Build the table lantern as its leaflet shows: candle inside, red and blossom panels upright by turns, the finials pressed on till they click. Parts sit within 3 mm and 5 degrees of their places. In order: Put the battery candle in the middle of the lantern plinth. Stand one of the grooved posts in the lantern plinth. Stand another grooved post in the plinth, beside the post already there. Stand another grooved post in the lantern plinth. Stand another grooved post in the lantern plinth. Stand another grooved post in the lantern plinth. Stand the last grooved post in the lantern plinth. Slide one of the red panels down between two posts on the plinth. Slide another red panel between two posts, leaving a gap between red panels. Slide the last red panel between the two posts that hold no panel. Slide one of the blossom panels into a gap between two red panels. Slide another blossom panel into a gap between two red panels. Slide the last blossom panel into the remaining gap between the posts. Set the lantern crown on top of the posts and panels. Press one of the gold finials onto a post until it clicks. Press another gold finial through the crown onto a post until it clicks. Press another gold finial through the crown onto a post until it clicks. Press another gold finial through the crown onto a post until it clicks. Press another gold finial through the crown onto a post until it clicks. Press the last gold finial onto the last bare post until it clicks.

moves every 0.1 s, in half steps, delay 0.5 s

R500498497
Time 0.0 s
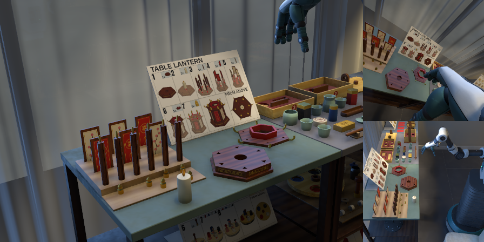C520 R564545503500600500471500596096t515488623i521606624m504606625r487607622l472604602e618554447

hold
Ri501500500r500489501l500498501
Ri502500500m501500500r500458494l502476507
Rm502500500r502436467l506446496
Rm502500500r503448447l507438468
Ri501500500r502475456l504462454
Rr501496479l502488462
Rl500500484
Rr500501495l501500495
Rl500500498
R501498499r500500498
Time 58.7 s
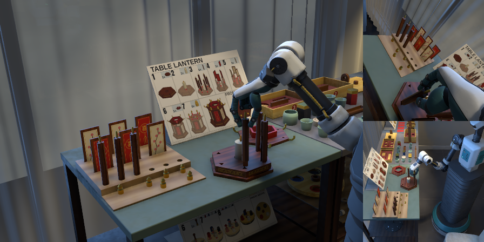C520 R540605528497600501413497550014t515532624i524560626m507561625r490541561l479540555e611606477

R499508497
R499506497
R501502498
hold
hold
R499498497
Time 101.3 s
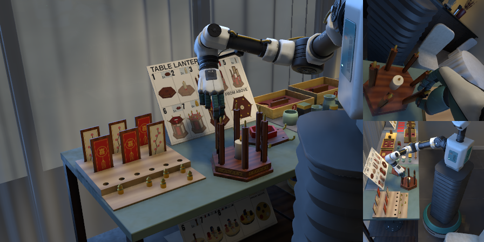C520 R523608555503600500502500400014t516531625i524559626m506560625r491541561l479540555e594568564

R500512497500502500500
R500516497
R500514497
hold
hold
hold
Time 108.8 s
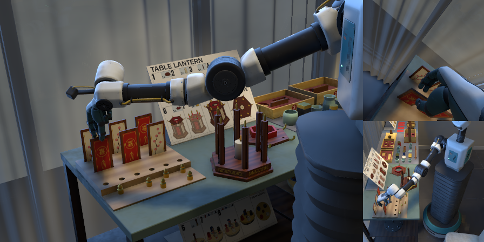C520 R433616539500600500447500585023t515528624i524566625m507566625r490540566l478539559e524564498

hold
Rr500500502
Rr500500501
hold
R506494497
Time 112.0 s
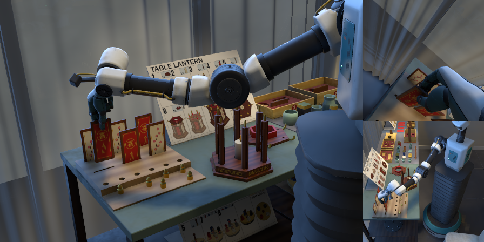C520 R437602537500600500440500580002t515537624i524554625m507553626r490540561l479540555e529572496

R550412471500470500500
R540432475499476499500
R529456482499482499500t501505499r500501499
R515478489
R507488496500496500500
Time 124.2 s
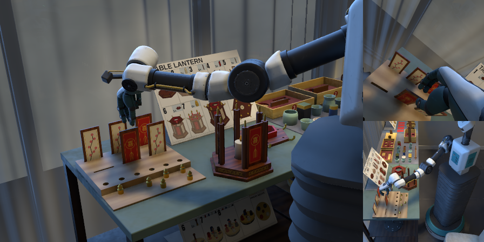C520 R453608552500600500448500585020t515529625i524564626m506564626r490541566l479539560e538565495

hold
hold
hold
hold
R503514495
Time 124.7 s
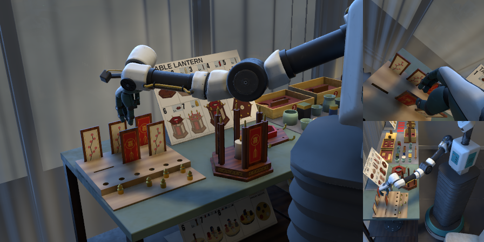C520 R453607552500600500448500585020t515529625i524564626m506564626r490541566l479539560e538564495

R504532493
R506548494
R505546496
R502538496
R502526496
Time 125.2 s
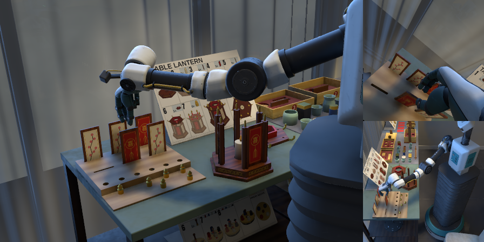C520 R453608552500600500448500585020t515529625i524564626m506564626r490541566l479539560e538564495

R501510498
hold
hold
R502496496
hold
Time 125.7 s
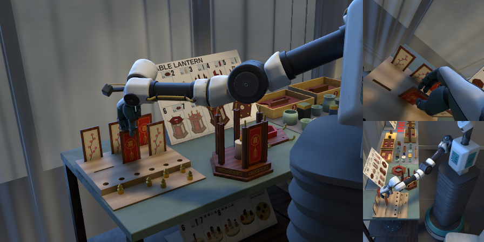C520 R453618551500600500448500585020t515529625i524564626m506564626r490541566l479539560e538565495

Rt500506500i500494500m500494500
hold
Rt500506500i500494500m500494500
Rt500506500i499494500m500494500
Rt500506500i500494500m500494500
Rt500506500i500494500m500494500
R502486496t500503499i500498499m500498499
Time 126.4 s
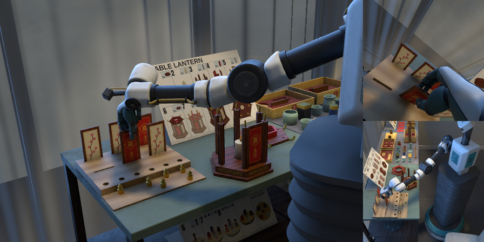C520 R453620552500600500448500585015t515532625i524562626m506562626r490541566l479539560e538565495

R502470496t501506498i499498499m500498498r500500498l500500498
R501456498t501506497r500500497
R501450498i499498499l500500497
R502460496r500500497
hold
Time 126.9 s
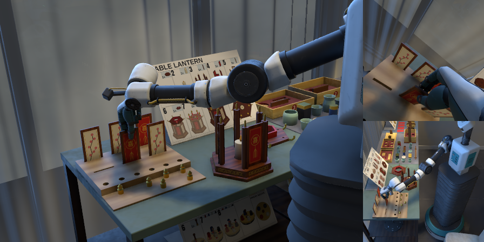C520 R453619551500600500448500585002t515537626i524554626m506554627r490541566l479539560e538565495

R502492496l500501498
hold
hold
R514480491500492500500
R526462485500484500500
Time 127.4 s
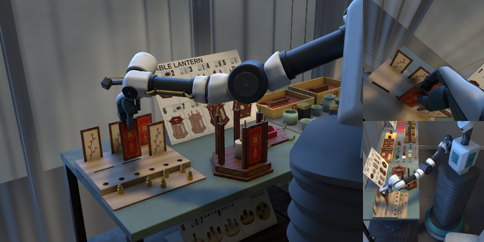C520 R453611552500600500448500585002t515538624i524555626m506555626r490540562l479539557e538565495

R542442477499476502500r499501499
R551432473499472502500
R557420469499466502500
R561414467500462500500
R564412466500460500500
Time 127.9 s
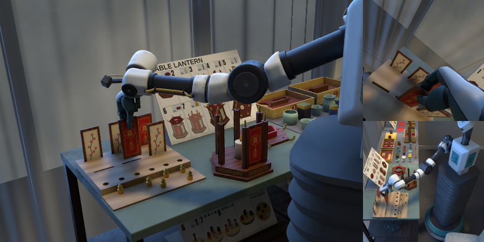C520 R455609551500600500445500583002t515538624i524555626m506555626r490540561l479540555e540569493

R565412467500460500500
R565418471500460500500
R566426478500460500500
R565440489498458499500
R562450499498460499500
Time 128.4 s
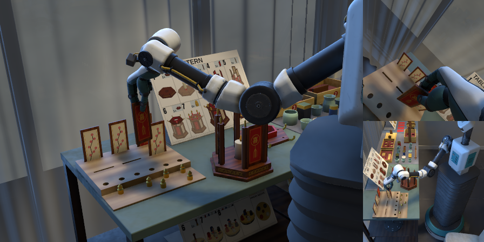C520 R468592545499600500425499566002t515538624i524555626m506555626r490541561l478541555e546579489

R561464510498460499500
R560474516499460502500
R560486523499460502500
R559492529497460501500
R560496532497460501500
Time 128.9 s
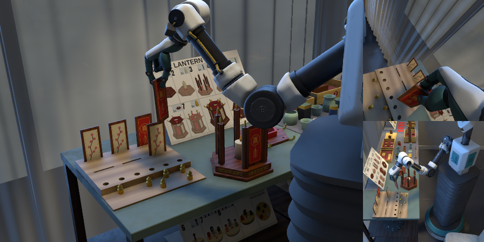C520 R483575540498600500407498537002t515538624i524555626m506555626r490541561l478541555e550581496

R560496532497460501500
R560496532499460502500
R558496531499460502500
R559496529497460501500
R559496529497460501500
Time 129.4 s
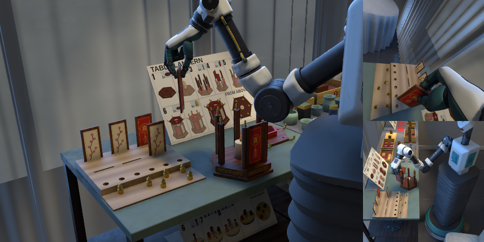C520 R499571546497600499400497500002t515538624i524555626m506555626r490541561l478541555e564584517

R560496527497462501500
R559494525499462502500
R560494519499462502500
R560492514499460502500
R561492510497460501500
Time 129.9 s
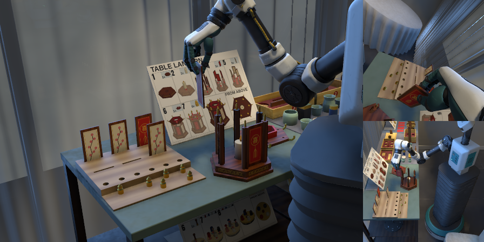C520 R514571554497600498406496466002t515538624i524555626m506555626r490541561l478541555e587578538

R560492507497460501500
R561492505499462502500
R561492505499462502500
R559494504500462500500
R557498503500462500500
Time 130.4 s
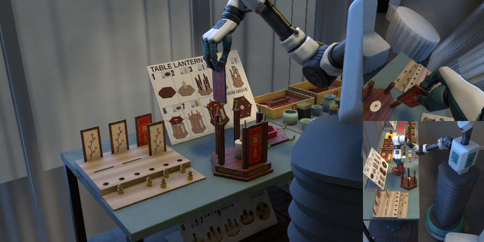C520 R529570559497600496422495437002t515538624i524555626m506555626r490541561l478541555e604569548

R545512501500470500500
R528528499500482500500
R511528497
hold
R499500497500500500500
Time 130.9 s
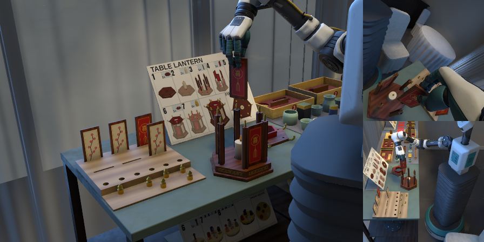C520 R543570560497600495447494415002t515538624i524555626m506555626r490541561l478541555e614561552

hold
hold
Rt500504499
hold
R498498499
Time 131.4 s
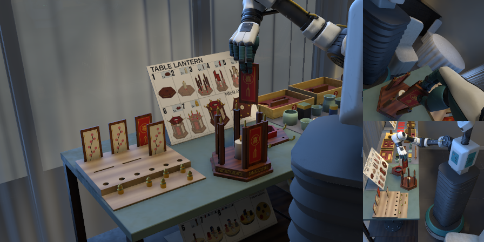C520 R547574561497600494454494411002t515538624i524555626m506555626r490541561l478541555e618561552

hold
hold
hold
R501506498
R502518496
R502524496
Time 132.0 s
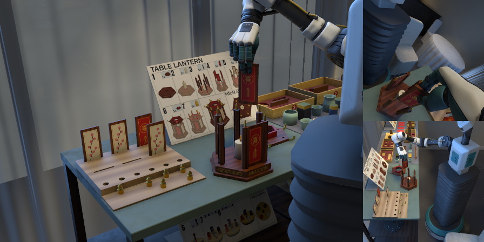C520 R547575561497600494454494411002t515538624i524555626m506555626r490541561l478541555e618562552

R501522498
R501512498
hold
hold
R499502497
R499508497
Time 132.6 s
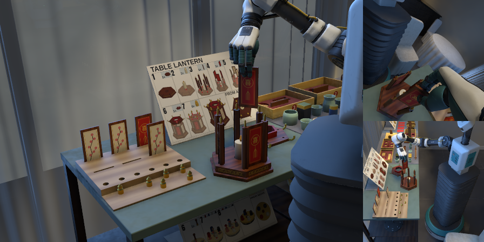C520 R547578561497600494454494411002t515538624i524555626m506555626r490541561l478541555e619563551

hold
R499500497
hold
hold
R499518497
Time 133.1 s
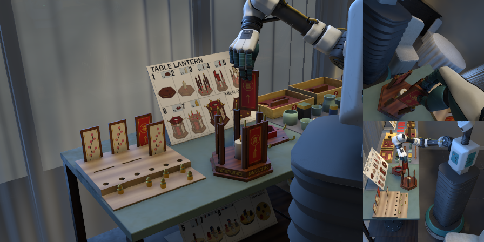C520 R547581561497600494454494411002t515538624i524555626m506555626r490541561l478541555e620563551

R499540497
R500564496
R499572497
R499580497
R499578497
R500576496
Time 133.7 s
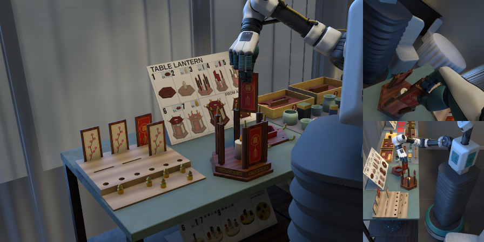C520 R547585561498600494454494411002t515538624i524555626m506555626r490541561l478541555e620565550

R500572496
R502556496
R501536498501500498500
R499514497
R499504497
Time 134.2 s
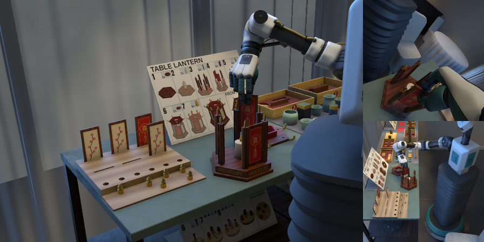C520 R547603561498600494454493411002t515538624i524555626m506555626r490541561l478541555e621574545

hold
hold
Rt501503499
Rt500501500i500499500m500499500
Rt500499500i500501500m500501500
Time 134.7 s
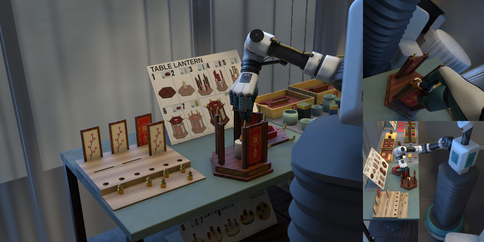C520 R547613561498600494454494411002t515538624i524555626m506555626r490541560l478541555e619578542

Rt500497500i500504500m500504500
Rt500495500i500506500m500506500
Rt500491500i500509500m500509500r500500502l500500502
Rt500494500r500498504l501498504
Ri500504500m500504500r500499506l501498504
Rr500499505l501499505
Rr500500504l501500504
Rr500500503
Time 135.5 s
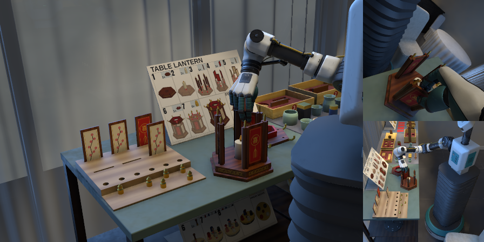C520 R547613561498600495454494411011t515534625i524559626m506559626r490541560l478541555e619578542

Rl501500502
R501496498
R501478498
R499458497r501500500
R498438499r501500499l501500500
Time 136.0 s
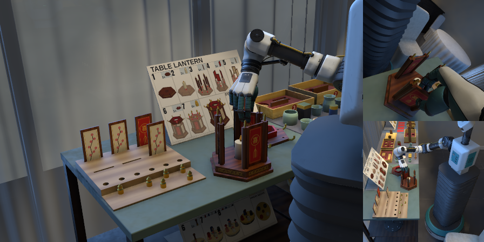C520 R547613561498600495454494411021t515529625i524565626m506565626r490540568l479539560e620578542

R496430498r500500498l500500499
R491430504500510500500
R484440509500520500500l500500499
R474464518500530500500l500500499
R467486523500538500500
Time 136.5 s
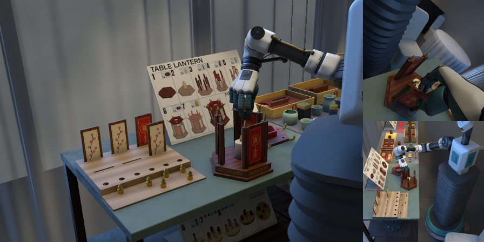C520 R547608561498600494454494411021t515529625i524565626m506565626r490540569l479539562e620575544

R464498526501542498500
R464500526501542498500
R463498523501542498500
R464498524500542500500
R464498524500542500500
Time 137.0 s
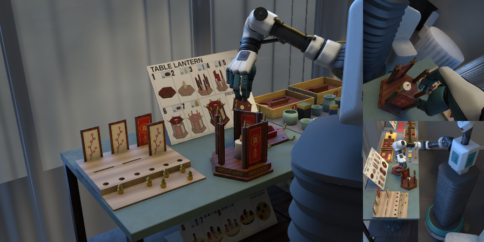C520 R542596565497600495438494421021t515529625i524565626m506565626r490540567l479539560e619571547

R464498526501542498500
R463498523503540499500
R464498524503540499500
R464498524503542499500
R464496524501542498500
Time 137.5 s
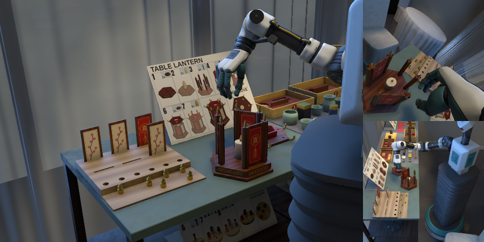C520 R533596571497600495414495448021t515529625i524565626m506565626r490540567l479539560e615574546

R464496524501542498500
R464496526501542498500
R464498524503542499500
R464496524503540499500
R464498524501540498500
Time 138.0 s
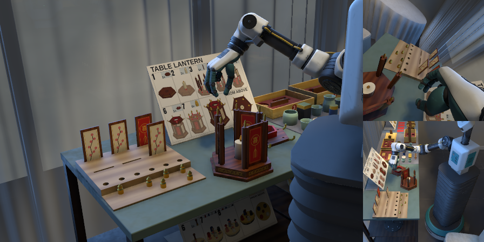C520 R525597578497600497402497478021t515529625i524565626m506565626r490540567l479539560e608578542

R464496524501542498500
R464496524503542499500
R464496524503542499500
R464498524503542499500
R464500524501542498500
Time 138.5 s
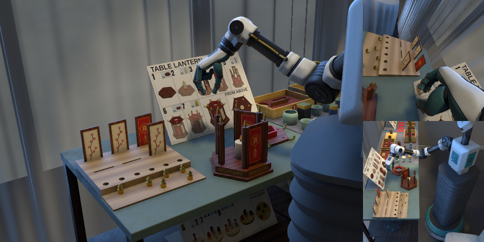C520 R516596585497600498401498513021t515529625i524565626m506565626r490540567l479539560e595582537

R464500524501542498500
R464500524501542498500
R464502524503542499500
R464502524503540499500
R464502524502540496500
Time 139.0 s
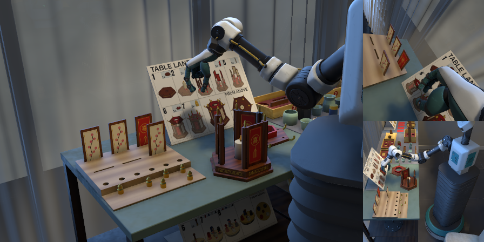C520 R507597591498600499412499548021t515529625i524565626m506565626r490540567l479539560e580583531

R464502524502542496500
R464504524501542498500
R467506523503540499500
R474510518503532499500
R483512511503522499500
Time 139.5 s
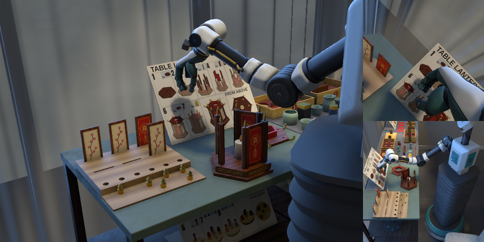C520 R498598598498600499434499575021t515529625i524565626m506565626r490540567l479539560e566577527

R493510505500512500500
hold
hold
hold
hold
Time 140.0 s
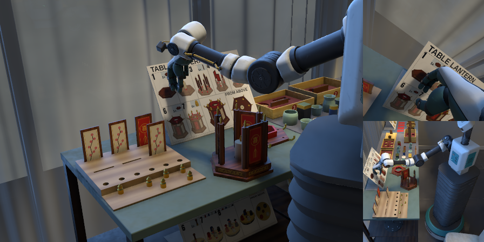C520 R490600604500600500461500592021t515529625i524565626m506565626r490540567l479539560e554566525

hold
R503496495
hold
hold
R502494496
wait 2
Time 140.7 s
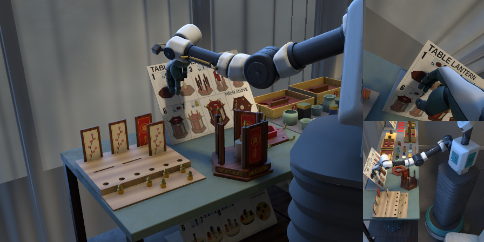C520 R489602605500600500464500593021t515529625i524565626m506565626r490540567l479539560e554565525

B500500505
B499501520
B499501538
B498502550
B498502552
B499502544
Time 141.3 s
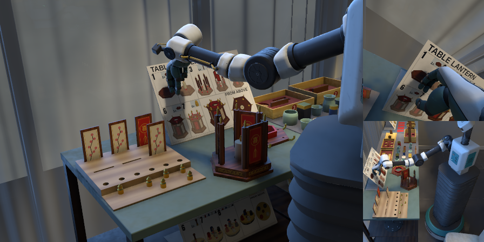C520 R489601605500600500463500593021t515529625i524565626m506565626r490540567l479539560e553565524

B500501526
hold
hold
hold
hold
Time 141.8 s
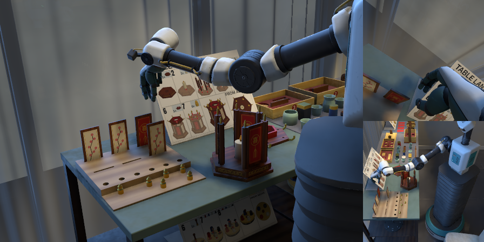C520 R464601585500600500449500586021t515529625i524565626m506565626r490540567l479539560e540565516

hold
R501498496
R501514496
R501532496
R501550496
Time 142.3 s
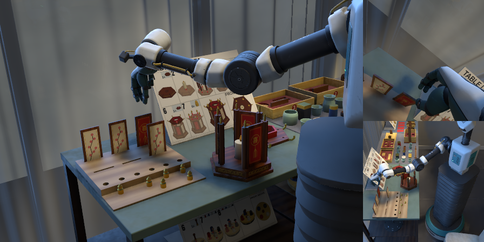C520 R462601584500600500448500585021t515529625i524565626m506565626r490540567l479539560e539565515

R499556494502498501500
R499556494
R501548496
R502536497
R502524497
